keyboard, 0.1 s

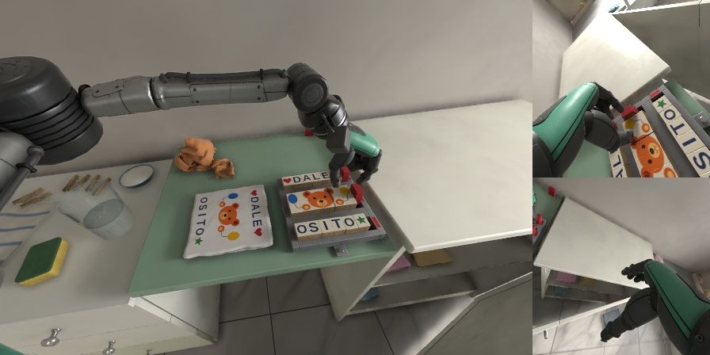R 453 66 33, 0 100 0, 24 0 97, 96, tips 15 -12 123, 21 106 124, 4 106 125, -13 107 122, -28 104 102. L 152 300 288, 0 100 1, -100 0 -10, 20, tips 15 -22 124, 15 -72 126, 7 -44 73, -10 -41 64, -22 -40 57. Base. Head 15 28. Camera 378, -5 69 72, 100 7 0

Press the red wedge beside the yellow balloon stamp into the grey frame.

L> f3 x1 middle 0 0 1
